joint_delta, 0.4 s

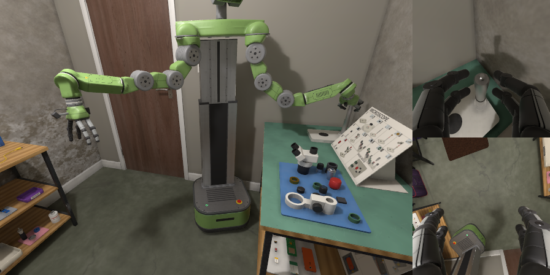R joints 58 44 39 20 145 123 -154, 432 -697 997, 15 2 -99, -58 -81 -10, 126, tips 18 -74 147, 18 74 147, -18 74 147, -18 -74 147. L joints 65 20 22 70 107 95 -65, 178 814 988, -44 68 -59, 84 55 0, 42, tips 18 29 147, 18 -29 147, -18 -28 146, -18 29 147. Torso joints 733. Base. Camera 1266 -223 1348, -90 9 -42, 11 99 -3

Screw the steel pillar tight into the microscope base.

L500500500500500500500477t500487500i500512500m500511501r500488500 B500500500
